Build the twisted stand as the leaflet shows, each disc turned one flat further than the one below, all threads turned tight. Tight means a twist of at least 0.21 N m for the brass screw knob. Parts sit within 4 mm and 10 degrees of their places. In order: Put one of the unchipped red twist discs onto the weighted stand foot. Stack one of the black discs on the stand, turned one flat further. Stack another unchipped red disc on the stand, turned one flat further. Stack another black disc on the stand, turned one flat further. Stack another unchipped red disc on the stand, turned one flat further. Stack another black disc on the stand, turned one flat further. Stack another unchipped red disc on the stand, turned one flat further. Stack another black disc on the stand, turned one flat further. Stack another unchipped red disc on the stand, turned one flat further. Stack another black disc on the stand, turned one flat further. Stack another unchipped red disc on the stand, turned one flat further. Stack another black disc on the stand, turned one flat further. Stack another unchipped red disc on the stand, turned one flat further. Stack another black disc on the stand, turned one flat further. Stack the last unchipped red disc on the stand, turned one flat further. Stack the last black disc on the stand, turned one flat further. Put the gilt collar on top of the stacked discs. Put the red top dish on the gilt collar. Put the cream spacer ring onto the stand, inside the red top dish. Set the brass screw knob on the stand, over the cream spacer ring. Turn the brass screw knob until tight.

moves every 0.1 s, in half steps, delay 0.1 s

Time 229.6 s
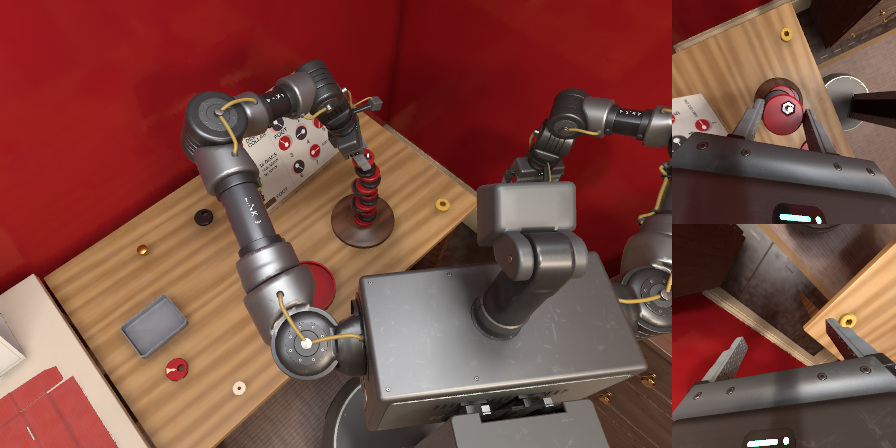C559 R623757429500600500401500488110e670665398 L518728435541591504509501400054e449648386

L498532500
L498540500
L498536500
L498524498500500500522
L498512500
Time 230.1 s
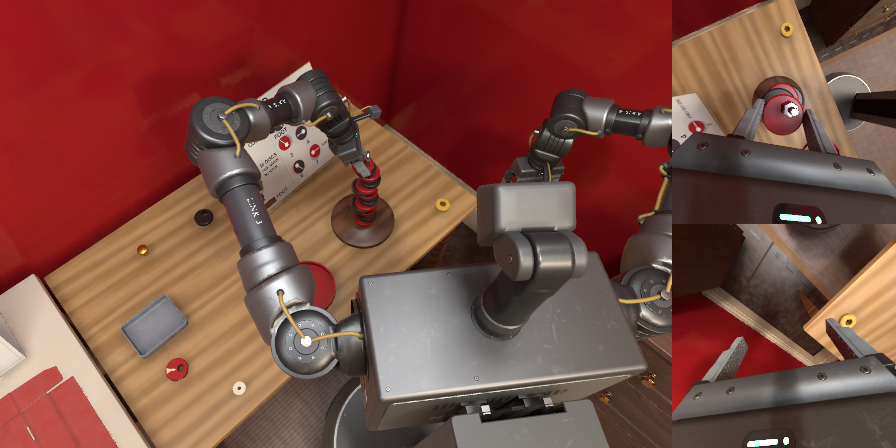C559 R623757429500600500401500488110e670665398 L518736435541591504509500400054e449653387

hold
hold
hold
hold
L496490499
L491480497
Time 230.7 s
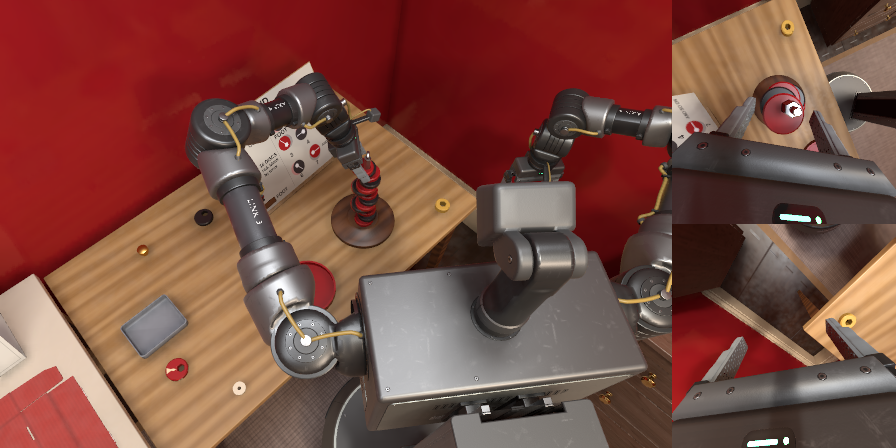C559 R623757429500600500401500488110e670665398 L518737435541591504509500400076e449653387

L481470495500498500500
L468468493500498498500
L447476487501494494500
L426488480501488492500
L404506474502482487500
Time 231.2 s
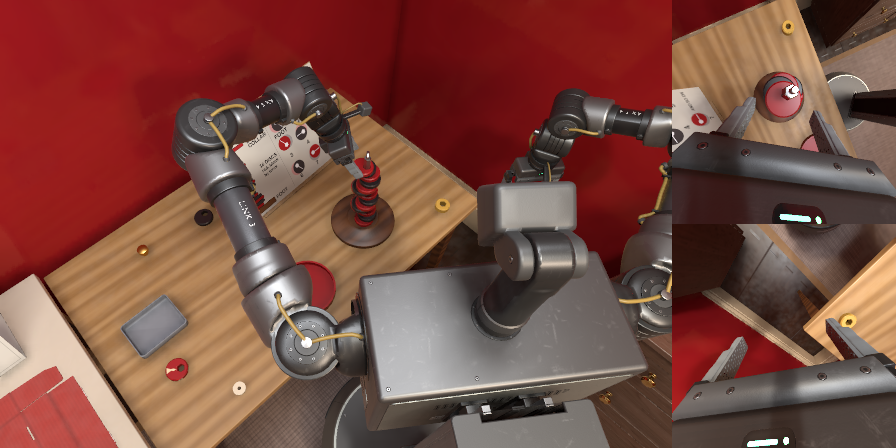C559 R623757429500600500401500488110e670665398 L510730433543590506512500401076e438651380

L393520470501478484500e396526425
L389532470503476483500e398536416
L392534472504474485500
L390540472504472485500
L392540476506470485500
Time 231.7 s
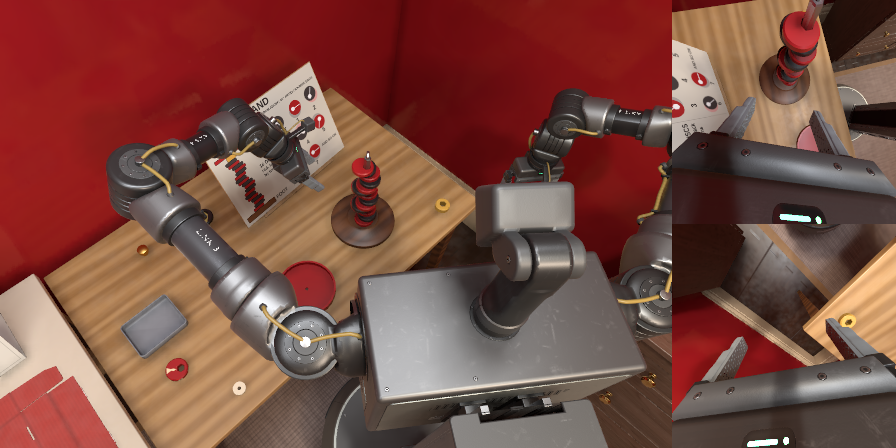C559 R623757429500600500401500488110e670665398 L482737426552584518533500406076e413660359

L389544481506468487500
L389544483506468489500
L388546485506468489500
L387546491507468491500
L386548495507466493500e475526437
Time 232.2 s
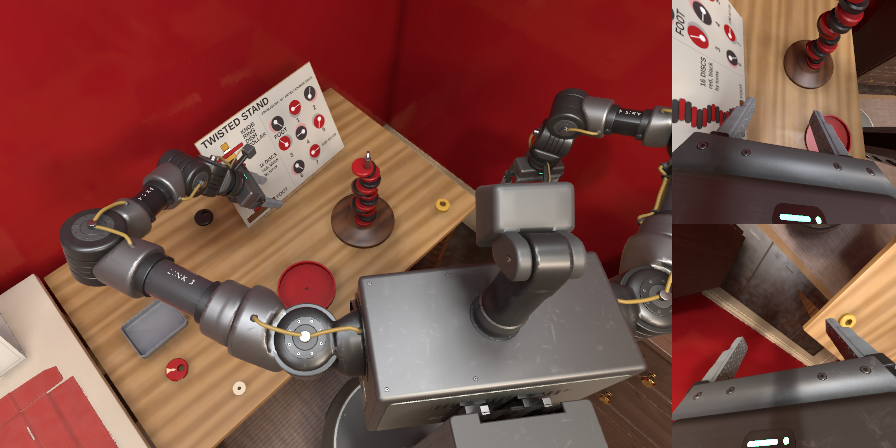C559 R623757429500600500401500488110e670665398 L454748421553576537558500418076e400672336

L387548501507466493500
L385550506507466495500
L386552512507468495500
L388554521505468495500
L394554531506470497500
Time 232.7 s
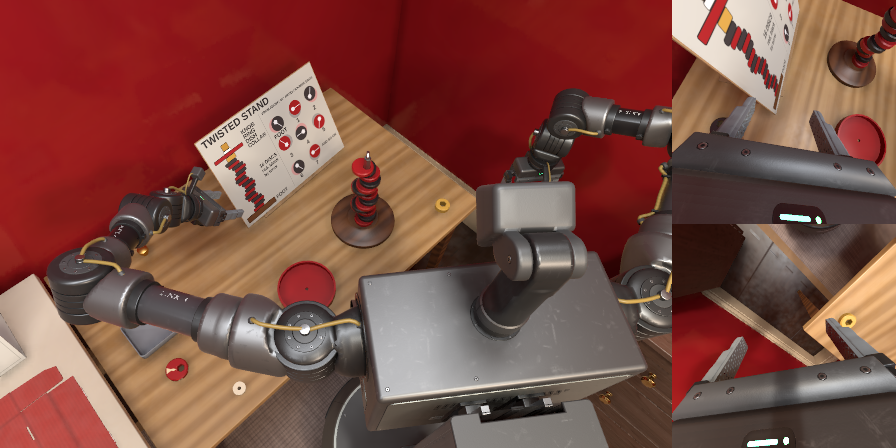C559 R623757429500600500401500488110e670665398 L424761422544570556579500438076e398679328

L406556545506472499500
L418558555504474499500
L439558559504478499500
L459558558504482499500
L479552540502488500500
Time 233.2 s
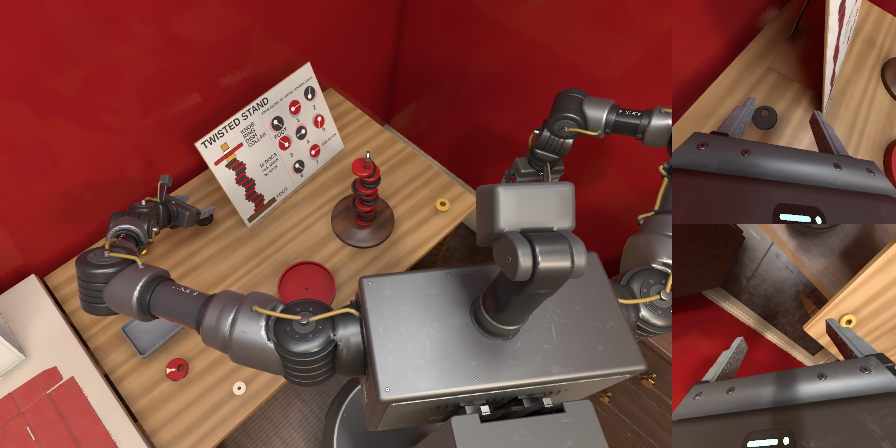C559 R623757429500600500401500488110e670665398 L403775434532568566590500457076e404692340

L492544524502492500500
L500532510
L503524504
L500512502500498500500
hold
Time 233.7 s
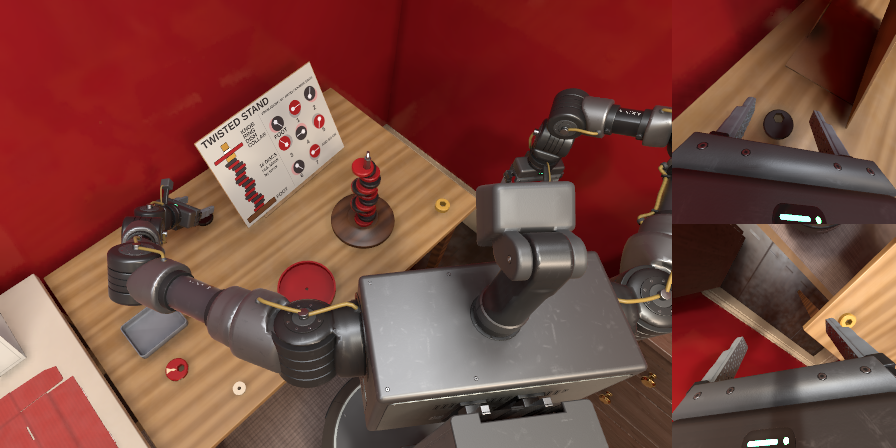C559 R623757429500600500401500488110e670665398 L401785438529567569592500461076e408699344

hold
hold
L502506498500496500500
L500514498500490500500
L500532498500484500500
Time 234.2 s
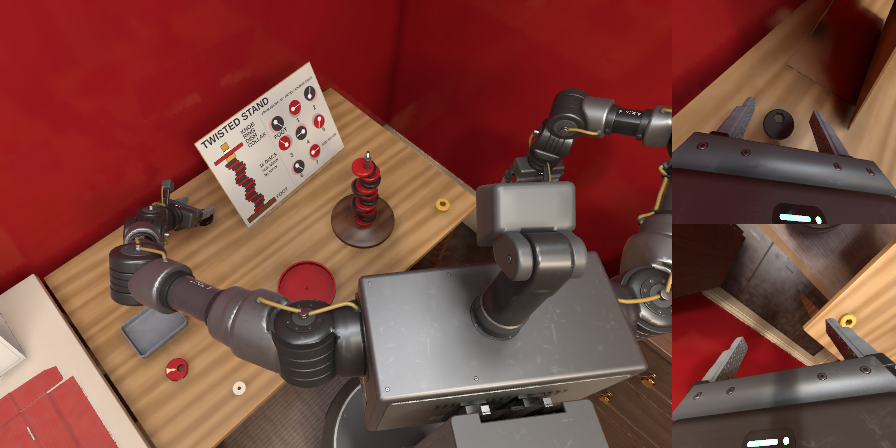C559 R623757429500600500401500488110e670665398 L401786438526567569594500465076e408700344

L500548498500480500500
L502552498
L502544500500494500500
L498532500
L500520500
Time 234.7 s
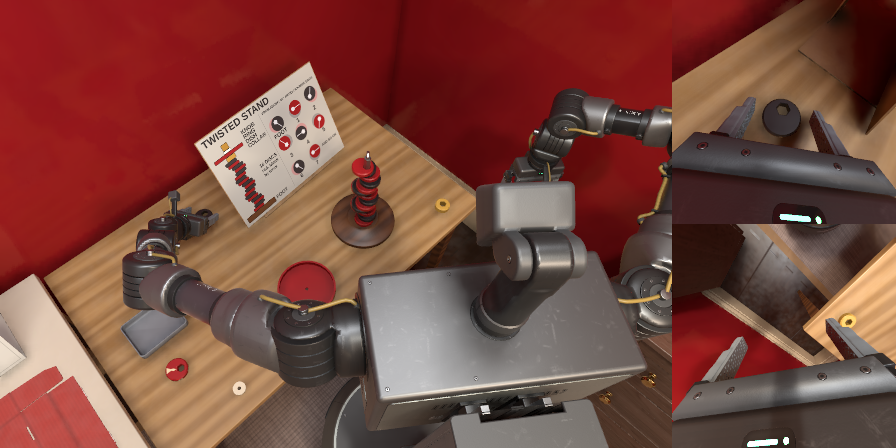C559 R623757429500600500401500488110e670665398 L401797438520567572596499474076e411708345

hold
L502502500
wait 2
L500500500500500502460
L500500500500500502460
L500498500500500500460
